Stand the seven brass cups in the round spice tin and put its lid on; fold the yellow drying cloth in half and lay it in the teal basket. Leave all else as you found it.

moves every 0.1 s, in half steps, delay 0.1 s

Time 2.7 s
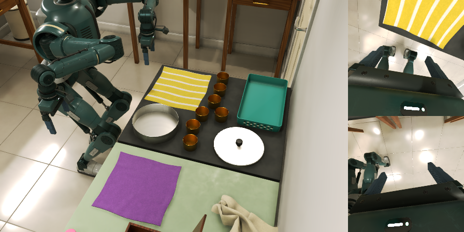C545 R387719463500600499482499402110e435675520 L466731586500600500482500402110e465686660

hold
B503498498
B511494492
B523488483
B534482474
B543477467
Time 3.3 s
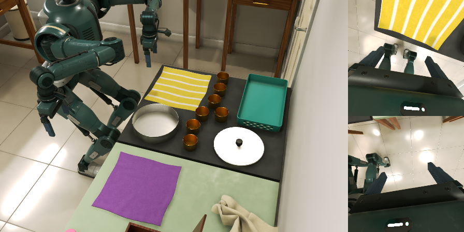C545 R387718458500600499479499402110e437675516 L470731578500600500479500402110e470686654

B551473462
B556469458
B558467456
B559467454
B557469456
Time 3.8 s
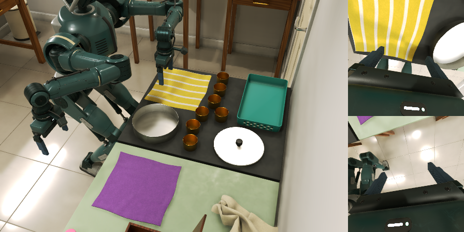C545 R389719435500600499465499406110e446675487 L488731542500600500465500406110e497686620

B553471460
B546474465
B538479470
B528485478
B517492487
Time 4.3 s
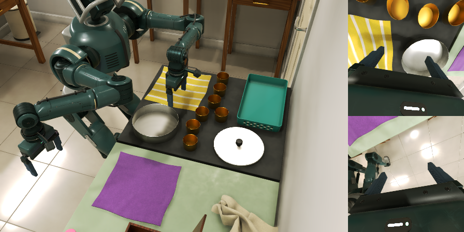C545 R387719415500600500453500412110e450675457 L500732508500600500453500412110e519686581

hold
hold
hold
hold
hold
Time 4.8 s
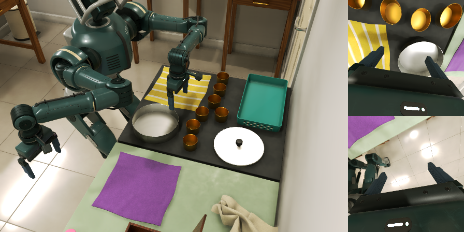C545 R386719413500600500452499413110e451675452 L500731505500600500452500412110e523686575

hold
R525504512500500500495 L520504524500496500492
R554510523500502500488 L542508550500492500479
R581514535 L562512572500488500500
R593516540500502500492 L569514582500486500481
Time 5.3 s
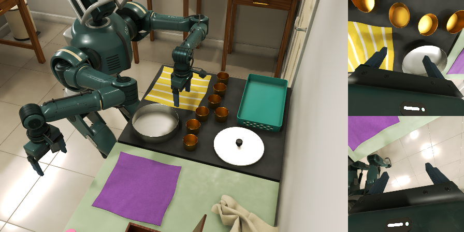C545 R394720416500600499451499413098e455676457 L506733511500600500455500411092e525687581

R599520543500504500500 L573514587500486500500
R597518543500504500492 L575514587500486500484
R597518543 L573514587500486500500e504506595
R595518542502502498493 L571514585500486500483e498502590
R583516535e523530580 L562512574500488500500e496500574
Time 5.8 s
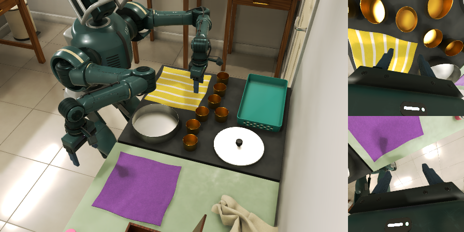C545 R422725428499600499449499414076e470685485 L527737536500600499468499405056e528690610

R568512528500504500500 L553510563502490500500
R562512524500504500492 L549510557502492500488
R547510518e490610505 L559512565500490500500
R521506508e490556495 L564514574500488500500
L545508556500490500500
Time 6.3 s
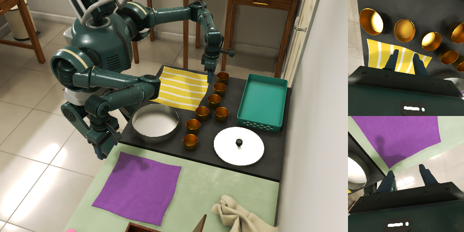C545 R435728434499600500447499415068e471703494 L540739551500600500476500403040e526691623

R500500500 L518504524
hold
hold
hold
hold
R522500482500502500460 L515502515500498500480
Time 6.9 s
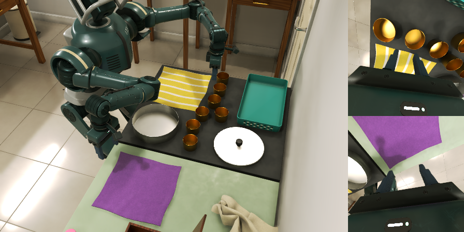C545 R435728434500600500447500415068e470705493 L544740556500600500479500402040e524692628

R547502462500502500460 L529504535500494500500
R571504448500504500460 L544508552500492500500
R581504443500506498461 L547508556500490498500
R591502446500508498500 L544508550500492498500
R596502454 L531506537502494500500
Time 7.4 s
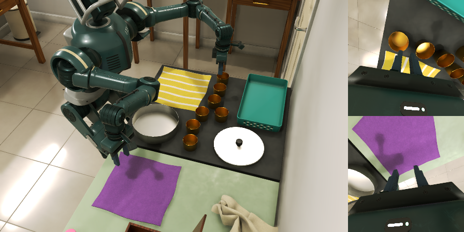C545 R450729423500600501444500417037e470703490 L552742567501600500485500401020e522693634

R603502469498504500500 L516504520
R606502483
R608500501
R609500514498500498500
R609498522
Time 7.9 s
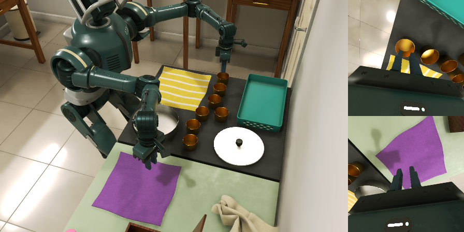C545 R477729418499600501442500419020e470700489 L555742571500600501487501401020e521693636

R608498526
R606498527e503472506
R606500529
R606498529498500498500
R602498527 L500500500
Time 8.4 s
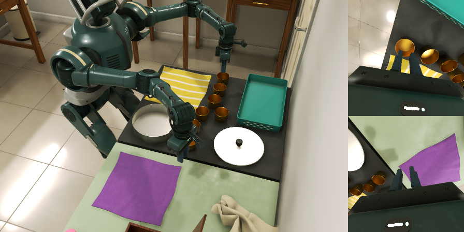C545 R505729425500600501441500419020e471694490 L555742571500600501487501401020e521693636

R586498522
R565500516
R537500509
hold
hold
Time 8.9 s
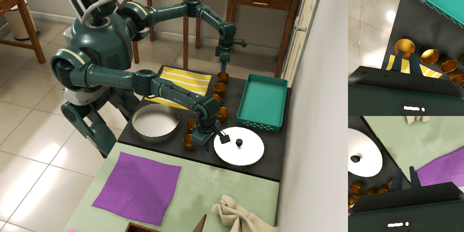C545 R521729430500600500441500419020e469689483 L555742571500600501487501401020e521693636

hold
hold
R500500498
R499500494
R497498488498502498500
R495496484498502496500
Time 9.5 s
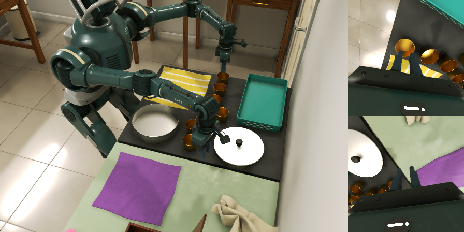C545 R521729429500600500441500419020e469689482 L555742571500600501487501401020e521693636

R494494479497502494500e499514494 Le498500500
R492494473497502494500e497518488
R491494467495502493500e495518484 Le498500500
R491488463495502492500e494516481 Le498500500
R491488463493500489500e494522479
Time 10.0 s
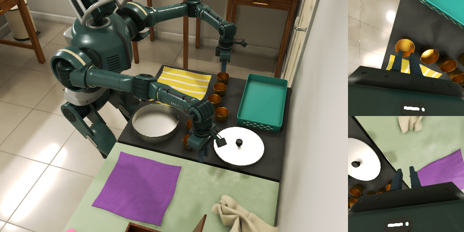C545 R519727422506600496440501420020e469691480 L555742571500600501487501401020e521693636

R493488461491498489500e492526481
R495482461489496489500e490524479
R495482463489494491500e486526475
R497480468487490491500e486528475
R500480474485486491500e486532475
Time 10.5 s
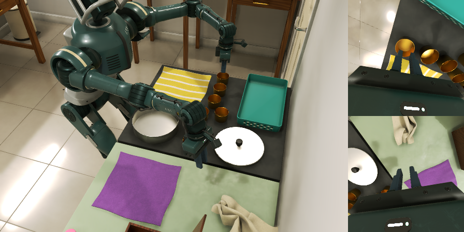C545 R517723412515598488442499418020e466697474 L555742571500600501487501401020e521693636

R506480482483482490500e486534477
R511484491483478492500e482536474
R514490501484474497500e478536476
R519488514484474497500e478532474
R532466525485484489500e480520474
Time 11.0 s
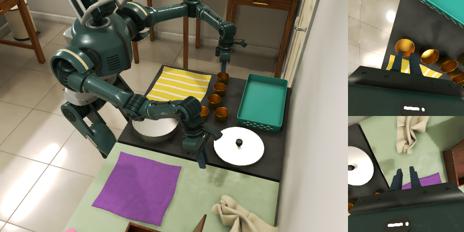C545 R520720410524595478459489410020e462706468 L555742571500600501487501401020e521693636

R543440536490496479500e481502470
R546428546494504473500e483490468
R545436558500504474500e485486471
R540454570504502478500e484488473
R533474579507500485500e484488473
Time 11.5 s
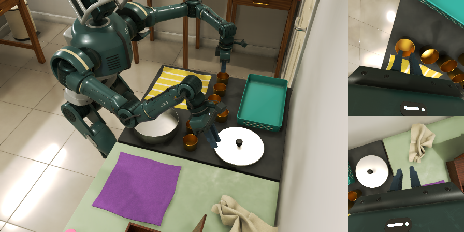C545 R530706421540587472459490410020e457707460 L555742571500600501487501401020e521693636

R523494582511500493500e480488472
R515514584514500499500e480488472
R505530585516500503500e480488472
R495546580517502510500e480492476
R483554575517504514500e480490476
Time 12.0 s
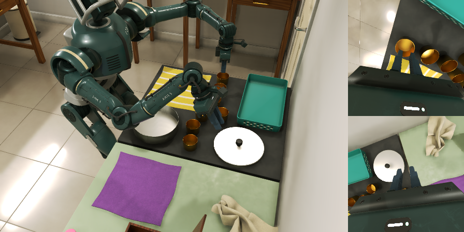C545 R534708443542589480458499409020e452704454 L555742571500600501487501401020e521693636

R474562566519504518500e480492476
R467566559518506520500e482492478
R462566549516510521500e482492480
R458566545514512523500e485492485
R455562536514510523500e489494487
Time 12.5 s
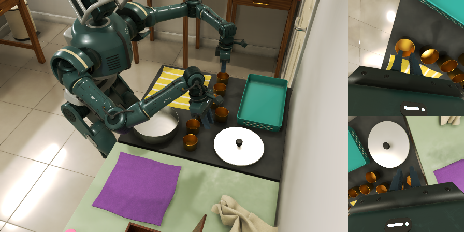C545 R526725458524597491452504412020e447703448 L555742571500600501487501401020e521693636

R455554530512510523500e489496489
R456548524510510521500e489496489
R460540521508510519500e491498491
R467534515507508517500e493498493
R475526510505506512500e496498496
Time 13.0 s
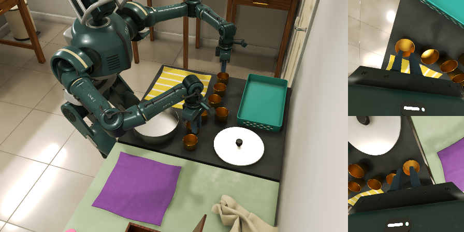C545 R515738466505600498443501418020e444702445 L555742571500600501487501401020e521693636

R483516507503504508500e496494496
hold
R498502502
hold
R500500500
hold
R498506498
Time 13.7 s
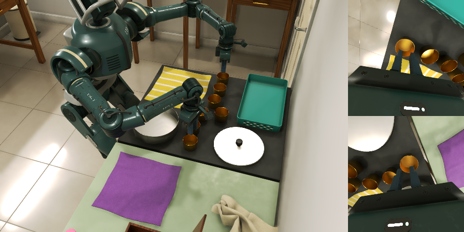C545 R512741467500600500441500419020e443701444 L555742571500600501487501401020e521693636

R490524495
R487538493
R489538493
R494532495
R498530498
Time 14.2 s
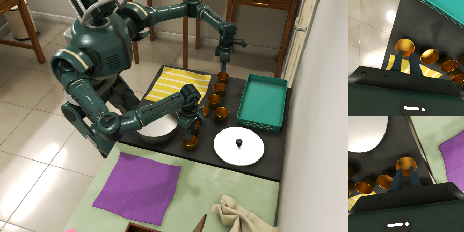C545 R510748465500600500441500419020e440704442 L555742571500600501487501401020e521693636

R500532500
R500536500
R500534500500500500526
R500516500
R500500500
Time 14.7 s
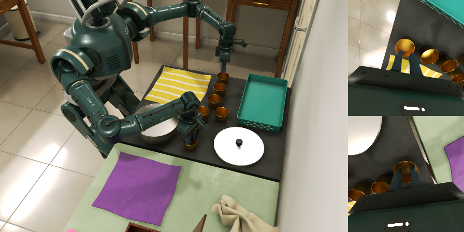C545 R509756465500600500441500419027e439708443 L555742571500600501487501401020e521693636

hold
hold
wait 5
R500494500
R500468500
R496438502
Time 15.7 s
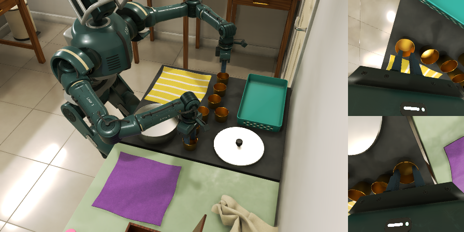C545 R509755465500600500441500419033e439708443 L555742571500600501487501401020e521693636

R479418510e495462488
R456418518e480448476
R427446530e463458469
R406480540e445468463
R396504545e441488467
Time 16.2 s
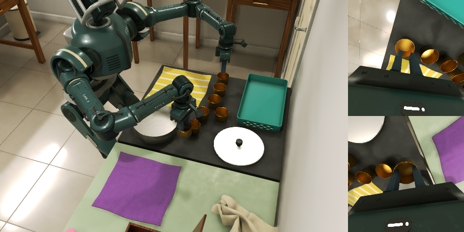C545 R501738469501600500441500419033e435699438 L555742571500600501487501401020e521693636

R394508545e440500471
R392510547e446506477
R398508545
R414506539
R435506528
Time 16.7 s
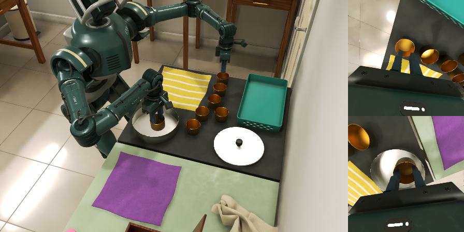C545 R474739481501600499441500419033e421698431 L555742571500600501487501401020e521693636

R462506517
R485502507
R498500502
R500500502
hold
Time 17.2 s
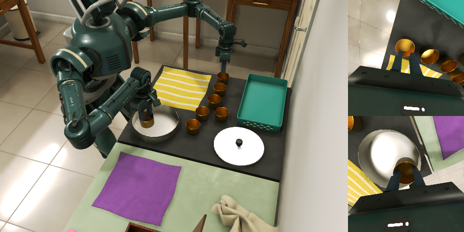C545 R465740485500600500441500419033e417699430 L555742571500600501487501401020e521693636

hold
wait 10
R490498499
R482500498
R486508499
R494520499
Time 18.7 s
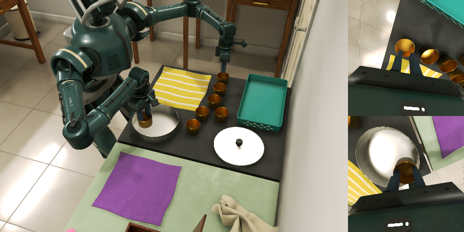C545 R463740485500600500441500419033e416699429 L555742571500600501487501401020e521693636

R500532498
R498540498
R494544495
R493544493
R495538492
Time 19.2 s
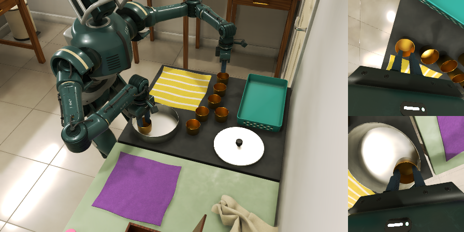C545 R462749484500600499441499419033e414703429 L555742571500600501487501401020e521693636

R496530496502500498490
R498520500502500500490
R500508500
hold
hold
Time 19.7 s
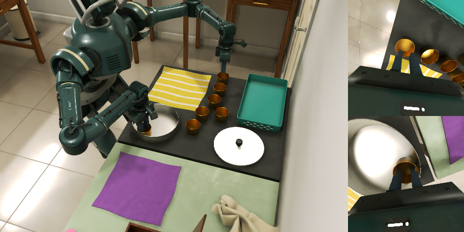C545 R461755483500600500441500419023e411706429 L555742571500600501487501401020e521693636

hold
R500472500
R506444501500500500497
R536440503
R570454506e565476514
R594474508
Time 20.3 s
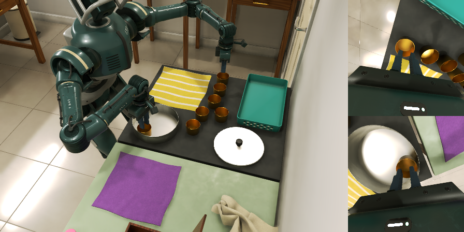C545 R464746483500600500441500419020e414702429 L555742571500600501487501401020e521693636

R604492509498500500500
R608504509
R608506507
R610506508
R606506507
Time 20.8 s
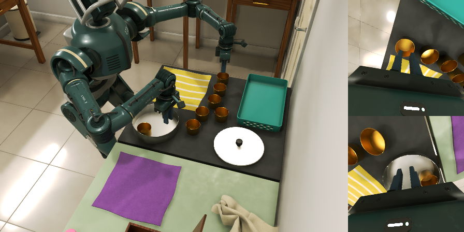C545 R490744485499600500441500419020e435700438 L555742571500600501487501401020e521693636

R588506508
R564504506
R536502501
R516502499
hold
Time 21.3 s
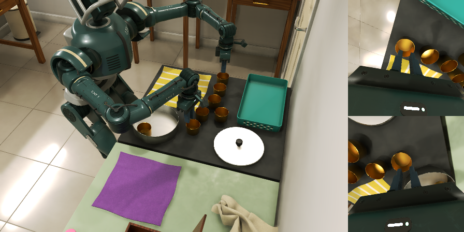C545 R510745487499600500441500419020e448700448 L555742571500600501487501401020e521693636

hold
hold
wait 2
R512510501
R520522502
R518532502
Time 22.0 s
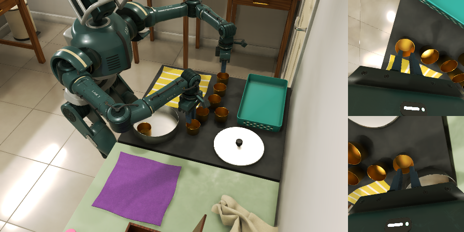C545 R512746487500600500441500419020e448700448 L555742571500600501487501401020e521693636

R508532501
R500538500
R500540500500500500526e496512500
R500526500
R500504500
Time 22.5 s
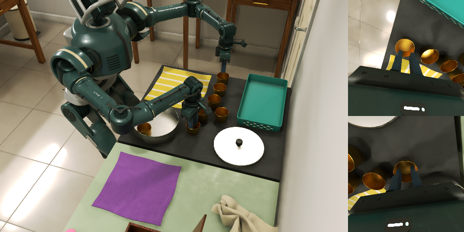C545 R513756487500600500441500419029e449704450 L555742571500600501487501401020e521693636

hold
hold
hold
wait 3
R500470500
R496438500
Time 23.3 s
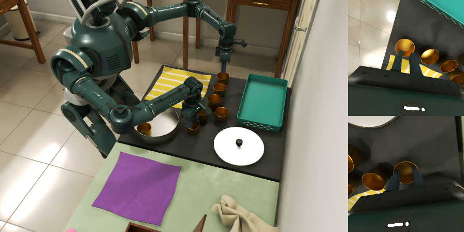C545 R513755487500600500441500419032e449704450 L555742571500600501487501401020e521693636

R478416496
R455418492
R425448485
R401482481e432498446
R387504480e419504443
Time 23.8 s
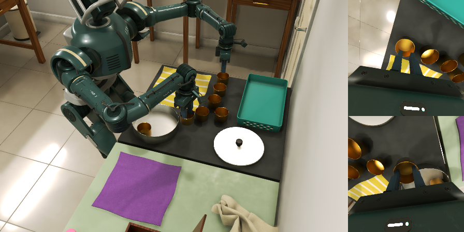C545 R505738486500600500441500419032e445697444 L555742571500600501487501401020e521693636

R391510482
R409510486
R433508488
R462504495
R484502499
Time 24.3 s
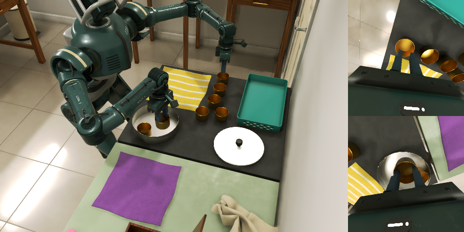C545 R480739481500600500441500419032e426698433 L555742571500600501487501401020e521693636

hold
hold
hold
hold
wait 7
R502522500
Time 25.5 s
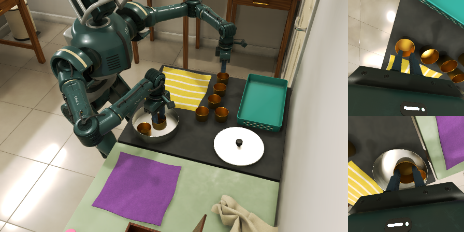C545 R478740481500600500441500419032e424699432 L555742571500600501487501401020e521693636

R502544500
R497554494
R491550485
R491544485
R495536492500500498490
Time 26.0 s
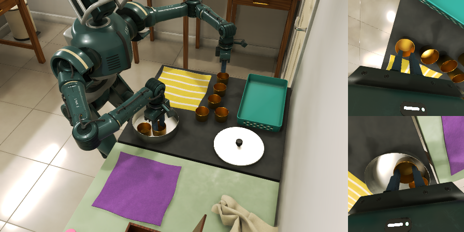C545 R477751479500600500441500419032e422703432 L555742571500600501487501401020e521693636

R496522498500500500490
R500510500500500500490
R500502500
hold
hold
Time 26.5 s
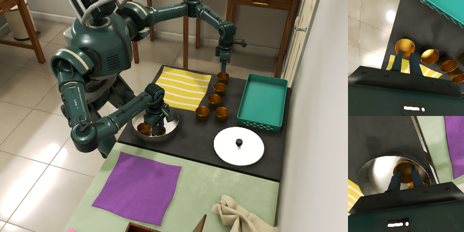C545 R477755479500600500441500419023e420705432 L555742571500600501487501401020e521693636

hold
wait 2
R500472500
R504446496500500500497
R522430480498502498500
R542436459
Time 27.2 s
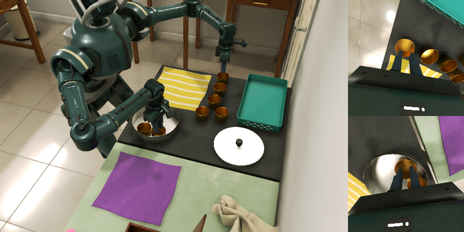C545 R478748478500600500441500419019e420703431 L555742571500600501487501401020e521693636

R557452441496504498500e516468501
R568470430496504496500
R573482426495504493500
R575486424495504493506
R575490426495504493500
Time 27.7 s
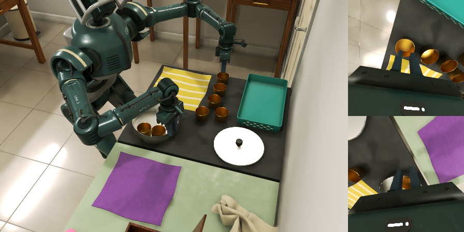C545 R494738461504600497439500421020e425697432 L555742571500600501487501401020e521693636

R577494424495504493511
R577498426495504493500
R577504424495504493511
R575508426495502493500e544488526
R571510428494502495506e549486532 Le500492500
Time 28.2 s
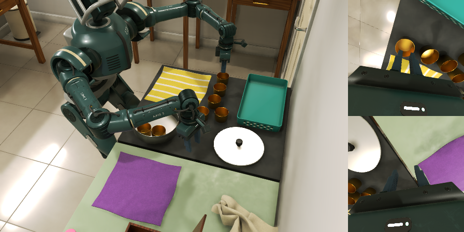C545 R515738440509599493436500423045e437694439 L555742571500600501487501401020e521693636

R560508439494502495500
R548506456496502496500
R526506474
R511502491
hold
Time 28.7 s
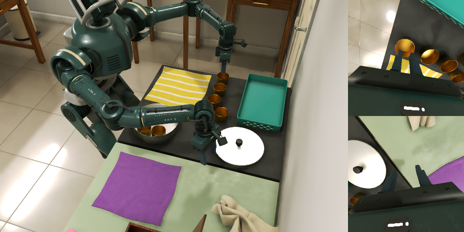C545 R525739430511599491435500424050e445693445 L555742571500600501487501401020e521692636

hold
hold
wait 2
R500500502
hold
hold
